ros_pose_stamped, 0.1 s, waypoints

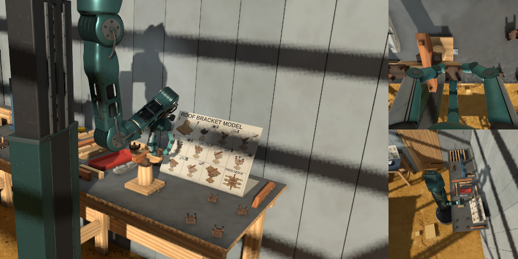R 180 291 177, 0 0 -100, 66 -75 0, 35, tips 0 -26 153, 23 14 153, -21 12 152. Base. Camera 591 -1051 696, -19 94 -29, 97 22 7
pose: {position: {x: 0.1804, y: 0.2913, z: 0.1768}, orientation: {x: -0.936, y: -0.352, z: -0.001, w: 0.001}}
gripper: {position: 0.0349}
thumb: {thumb_x: 0.0000, thumb_y: -0.0261, thumb_z: 0.1528}
index: {index_x: 0.0234, index_y: 0.0135, index_z: 0.1527}
middle: {middle_x: -0.0209, middle_y: 0.0121, middle_z: 0.1523}
base: {forward: 0.0000, left: 0.0000, turn_left: 0.000}

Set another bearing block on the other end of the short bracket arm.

pose: {position: {x: 0.1803, y: 0.2912, z: 0.1751}, orientation: {x: -0.936, y: -0.351, z: -0.001, w: 0.001}}
gripper: {position: 0.0200}
thumb: {thumb_x: 0.0000, thumb_y: -0.0196, thumb_z: 0.1504}
index: {index_x: 0.0174, index_y: 0.0065, index_z: 0.1497}
middle: {middle_x: -0.0195, middle_y: 0.0109, middle_z: 0.1515}
